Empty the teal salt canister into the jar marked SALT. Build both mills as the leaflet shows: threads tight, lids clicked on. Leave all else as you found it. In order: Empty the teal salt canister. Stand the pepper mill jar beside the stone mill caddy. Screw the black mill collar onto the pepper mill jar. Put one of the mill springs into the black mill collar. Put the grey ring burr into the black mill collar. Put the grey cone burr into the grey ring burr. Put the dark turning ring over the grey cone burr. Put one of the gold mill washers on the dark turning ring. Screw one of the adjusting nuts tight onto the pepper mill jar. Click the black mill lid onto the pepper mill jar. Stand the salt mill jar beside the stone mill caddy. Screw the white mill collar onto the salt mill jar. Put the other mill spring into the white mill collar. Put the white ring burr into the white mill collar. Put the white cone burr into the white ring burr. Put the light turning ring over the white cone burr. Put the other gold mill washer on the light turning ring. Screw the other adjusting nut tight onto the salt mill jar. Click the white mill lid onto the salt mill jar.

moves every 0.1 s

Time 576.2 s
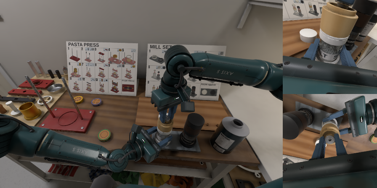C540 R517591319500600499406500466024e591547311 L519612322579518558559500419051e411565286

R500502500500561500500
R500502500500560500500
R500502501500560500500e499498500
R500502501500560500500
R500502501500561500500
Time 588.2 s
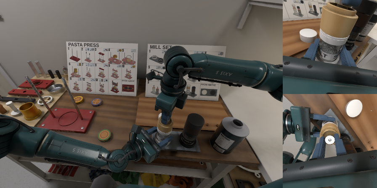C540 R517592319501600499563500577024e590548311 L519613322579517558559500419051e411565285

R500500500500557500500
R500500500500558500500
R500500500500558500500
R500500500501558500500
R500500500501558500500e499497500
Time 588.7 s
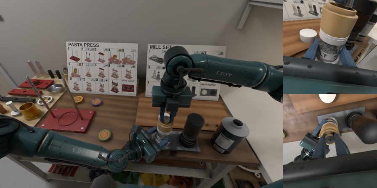C540 R517592318501600499599499485024e590548311 L519613322579517558559500419051e411565285

R499500500500558500500
R499500501500558500500
R500500501500558500500
R500500500501558500500
R500500500501558500500e502498499
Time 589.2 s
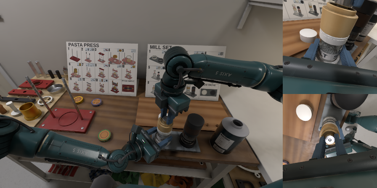C540 R517592319501600499546498411024e590548311 L519613322579517558559500419051e411565285

R499500500501558500500
R499500501501558500500
R500500500501558500500
R500500500501558500500
R500500500501558500500e501497500
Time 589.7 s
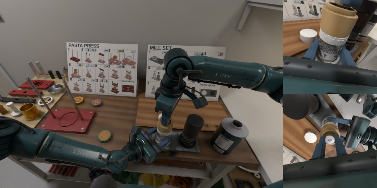C540 R517593318501600499439500421024e590549311 L519614322579517558559500419051e411566285

R500500501500558500500
R500500501500558500500
R500500501501558500500
R500500500501559499500
R500500500500559500500
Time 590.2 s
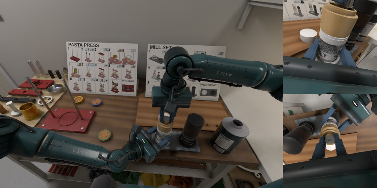C540 R517592318500600499401501514024e591548311 L519613322579517558559500419051e411565285

R500500500500558500500e500497500
R500500500500558500500
R500500501500558500500
R500500501500558500500
R500500500500554500500
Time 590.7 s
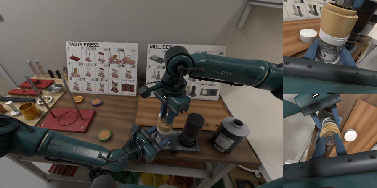C540 R517592319500600499452501588024e591547311 L519612322579518558559500419051e411565285

R500500500500535500500
R500500500500514500500
hold
hold
R500500500500500500510
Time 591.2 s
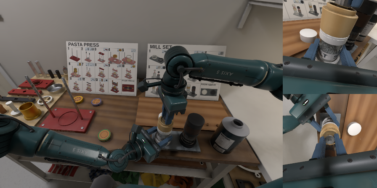C540 R517592319500600499481501598024e591547311 L519612322579517558559500419051e411565285

R500500500500500500507
hold
hold
R500500500500496500500
R500500500500477500500
